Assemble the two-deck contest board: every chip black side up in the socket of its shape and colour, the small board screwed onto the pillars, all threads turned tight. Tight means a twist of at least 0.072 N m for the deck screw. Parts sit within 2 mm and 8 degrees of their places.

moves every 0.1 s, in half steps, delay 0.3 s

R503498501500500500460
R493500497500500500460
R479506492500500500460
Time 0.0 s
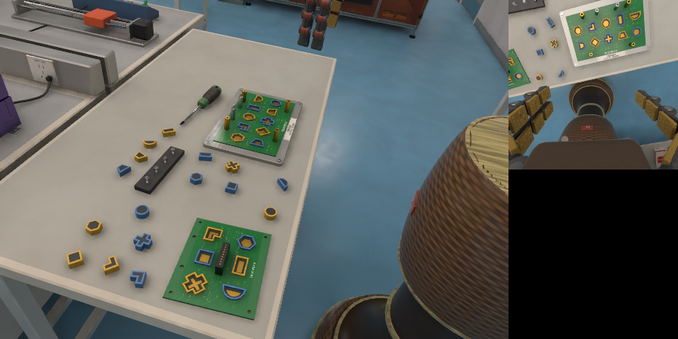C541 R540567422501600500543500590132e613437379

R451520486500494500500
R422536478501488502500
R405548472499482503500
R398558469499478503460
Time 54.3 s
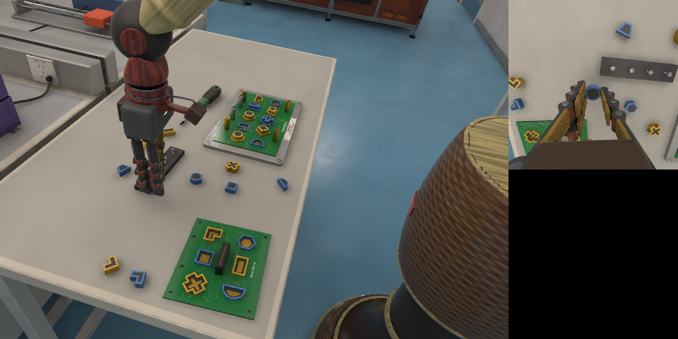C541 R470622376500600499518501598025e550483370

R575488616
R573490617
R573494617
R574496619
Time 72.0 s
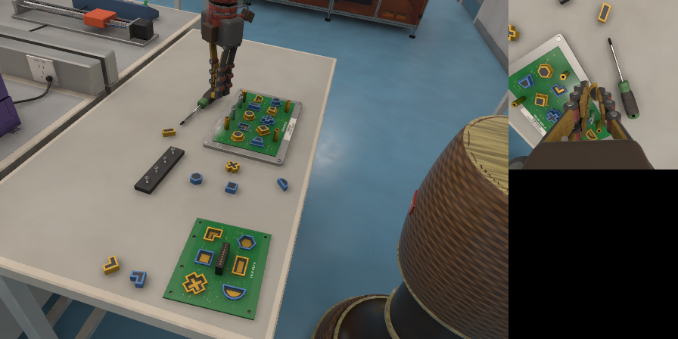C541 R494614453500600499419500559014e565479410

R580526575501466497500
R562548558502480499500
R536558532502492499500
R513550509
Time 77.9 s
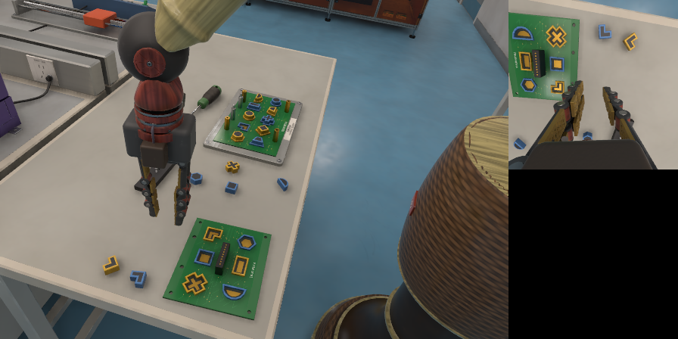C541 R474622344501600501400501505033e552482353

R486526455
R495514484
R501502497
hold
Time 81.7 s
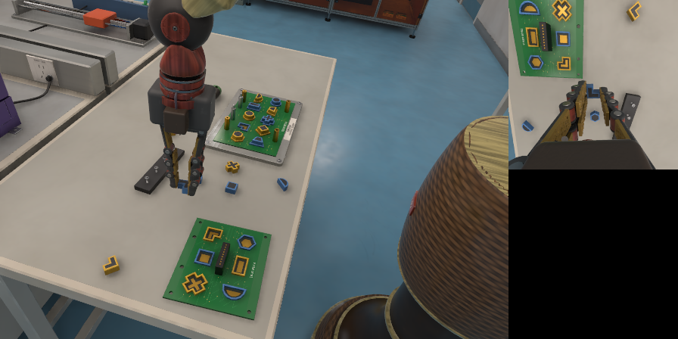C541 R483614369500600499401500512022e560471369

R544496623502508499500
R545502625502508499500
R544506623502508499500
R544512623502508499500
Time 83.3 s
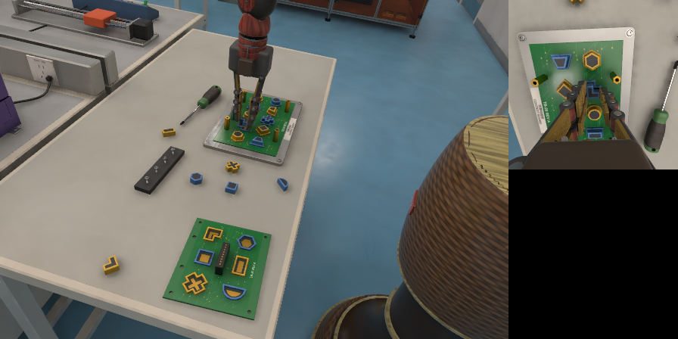C541 R507627438501600499403501526022e567477405

R502514499
R503508498
hold
hold
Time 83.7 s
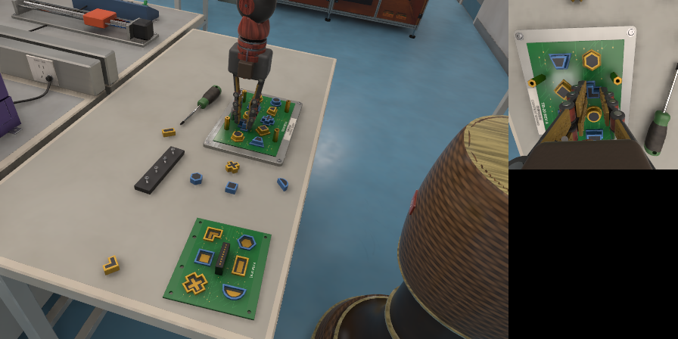C541 R507629438501600499403501525022e566479406

R504502500500500500510
R504502500500500500508
hold
hold
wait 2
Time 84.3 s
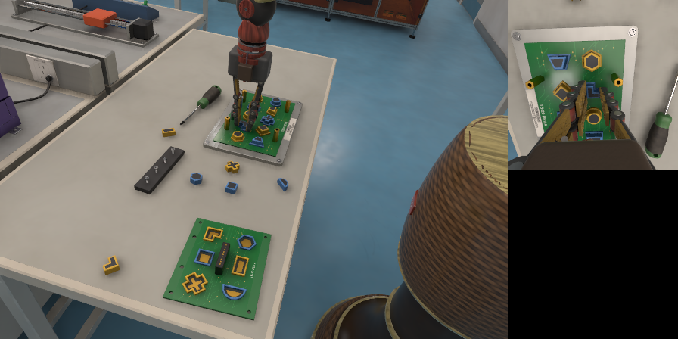C541 R507630438501600500403501525022e566479406

hold
hold
hold
hold
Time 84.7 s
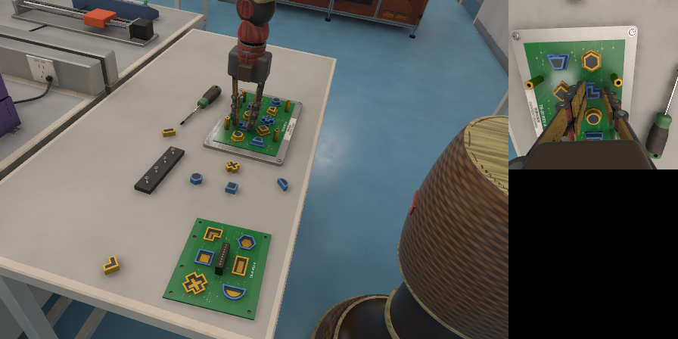C541 R507630438501600500403501525030e566480406

R504486500
R503468498500500500510
R500446488
R498438471
R494450433
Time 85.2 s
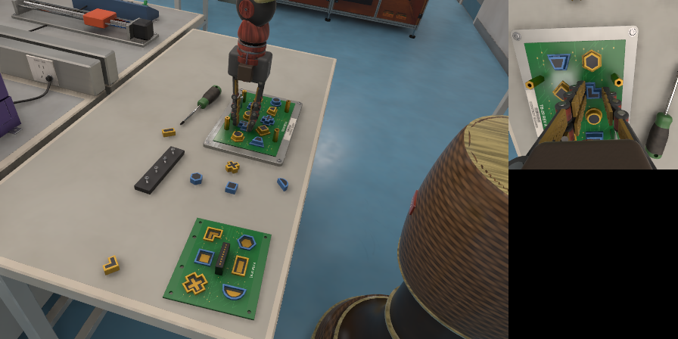C541 R507629438501600500403501525030e567478405

R490474400
R486496384
R486510384
R488526394498502501500
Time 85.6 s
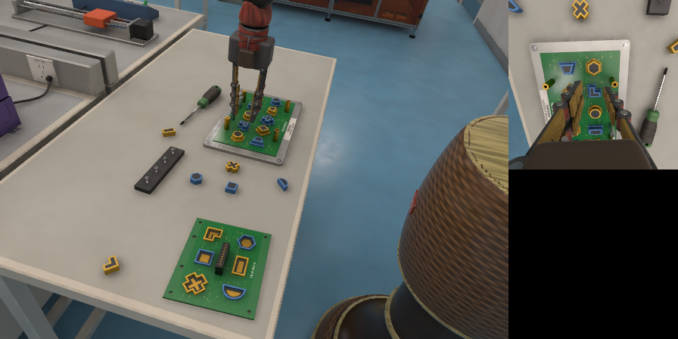C541 R506618429501600500403501525040e569470396

R491538411
R497540443
R501536471
R500520493
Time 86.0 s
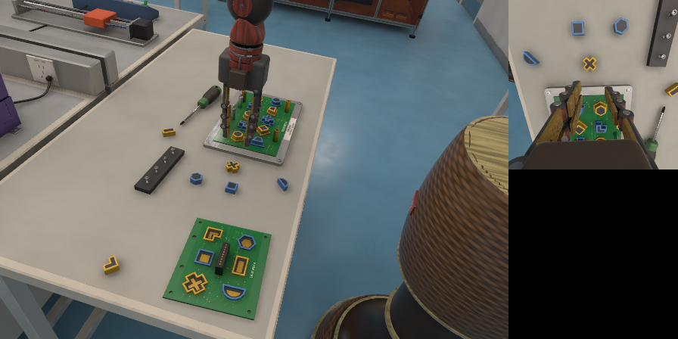C541 R503622405501600501403500526040e565471385

hold
hold
hold
R502508499
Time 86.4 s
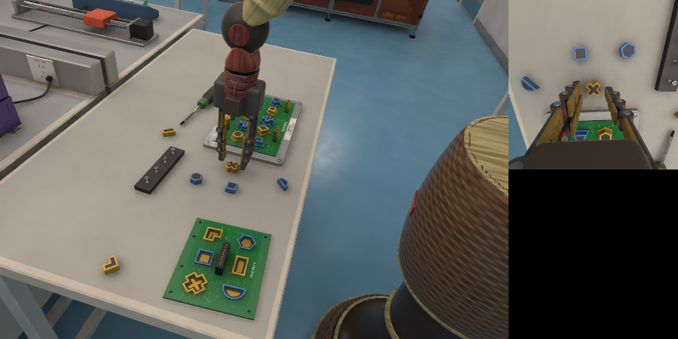C541 R502629400501600500403501526040e562474384

R503520501499500498500
R503522501
R501512502500500500479
hold
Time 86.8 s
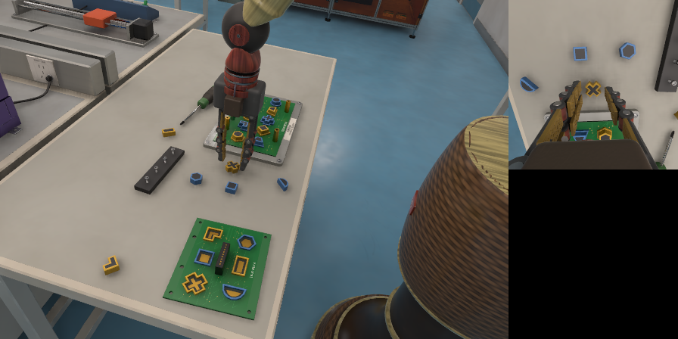C541 R502630399501600500403501526040e561476384

R504498500
hold
hold
hold
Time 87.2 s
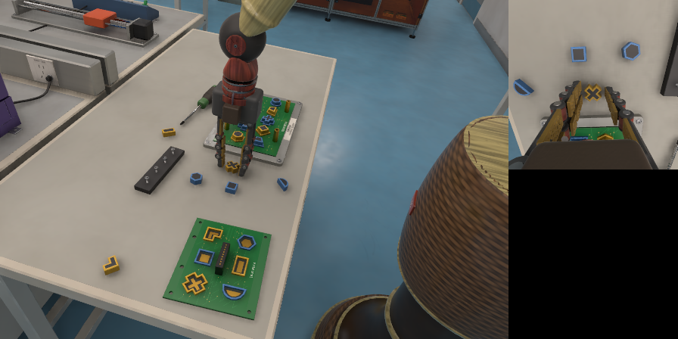C541 R502633399501600500403501526040e560477384

hold
hold
R503494501
R503480498
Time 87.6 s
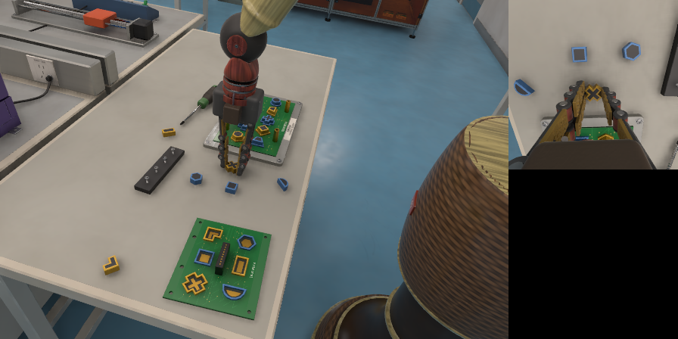C541 R502633399501600500403501526028e560477385

R500462488498504501500
R496450455498522501500
R491448421500540500500
R487458397502558499500
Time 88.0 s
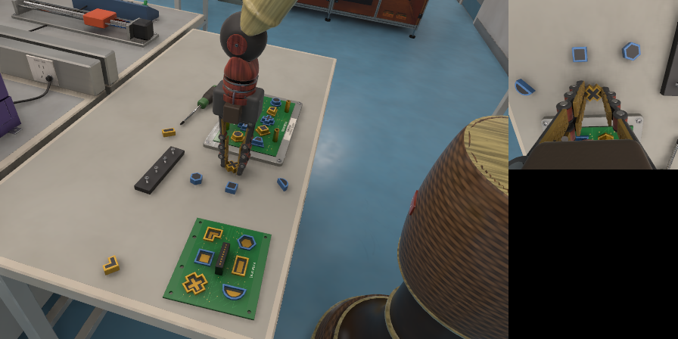C541 R502631399501600500403501526028e562475384

R484470387500568500500
R484482385497574499500
R485488386497574499500
R484494385498574501500
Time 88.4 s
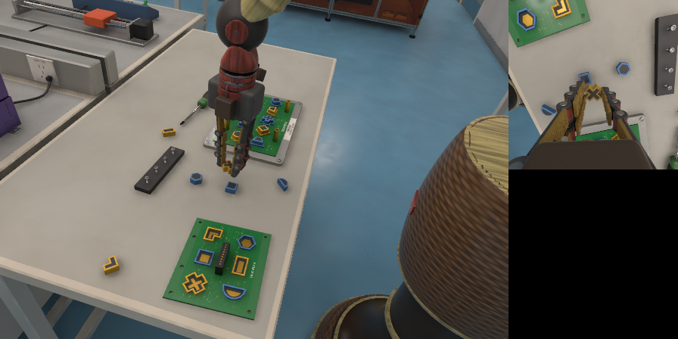C541 R500622382501600501417500556028e564469371

R485498382498574501500
R485504382498574501500
R486510384498574501500
R487518388497568502500
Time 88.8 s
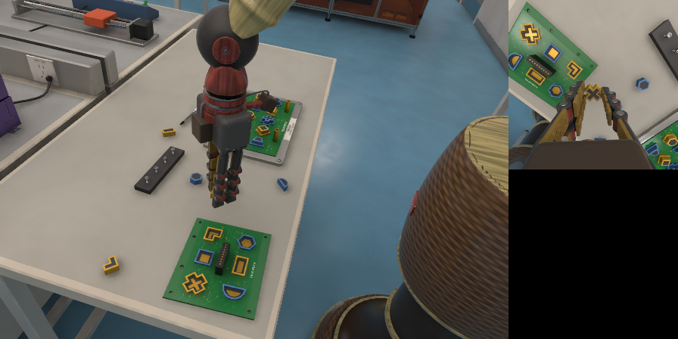C541 R496620357501600501458499591028e563470358

R487526400497556502500
R491532430497536499500
R496532463497516499500
R499518487
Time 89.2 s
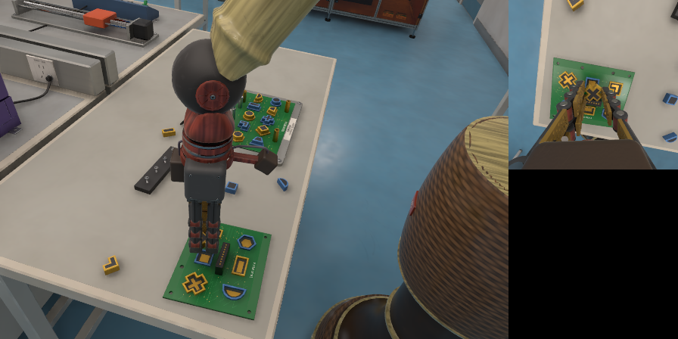C541 R493623333500600501507499600028e560475345

R503504498
hold
hold
R501504502500502500500
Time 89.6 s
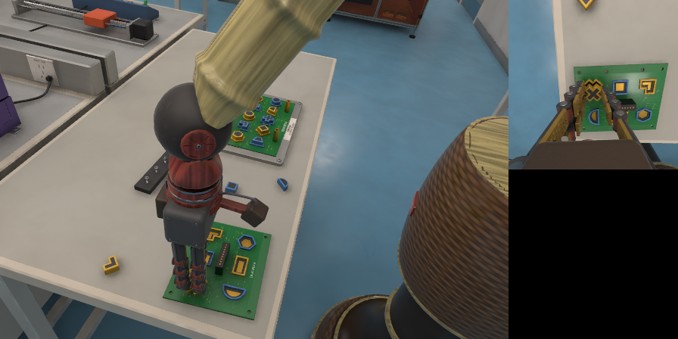C541 R491629325501600500519500598028e557479342

R499510503
R501514502
R503512501
R503508501
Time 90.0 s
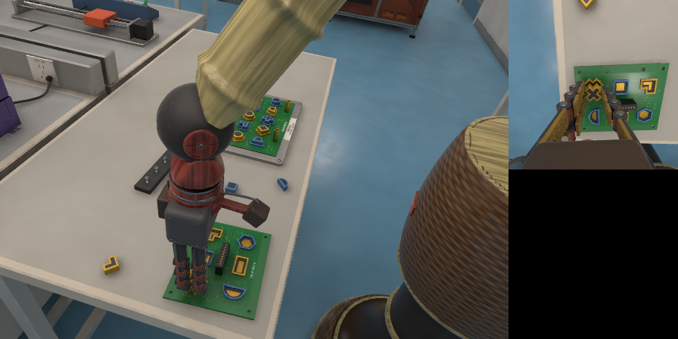C541 R491630325501600500520500598028e557480342

R503502501
hold
hold
R503502501500500500510
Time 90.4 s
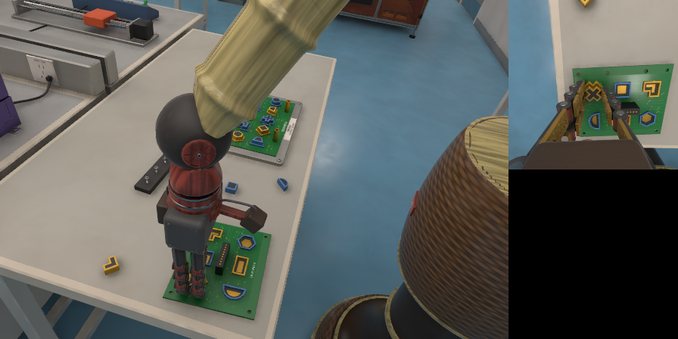C541 R491632325501600500520500598028e556481342

R503502501501500502508
hold
hold
hold
hold
